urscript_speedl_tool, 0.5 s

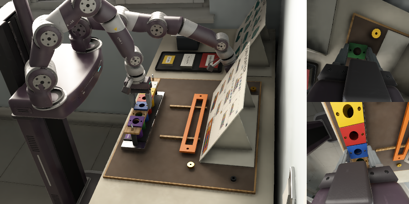R -165 951 1249, 0 100 0, 97 0 -24, 56. L 255 1042 1457, 34 94 -3, -10 0 -99, 55. Base. Camera 1071, -7 60 80, 99 12 0

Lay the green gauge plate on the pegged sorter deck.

speedl(in_tool([-0.001, 0.002, -0.023, 0.00, 0.00, 0.00]), a=5) # right
rq_move(64) # right
speedl(in_tool([-0.001, -0.001, -0.021, 0.00, 0.00, 0.00]), a=5) # left
rq_move(132) # left
set_base([0.000, 0.000, 0.000])
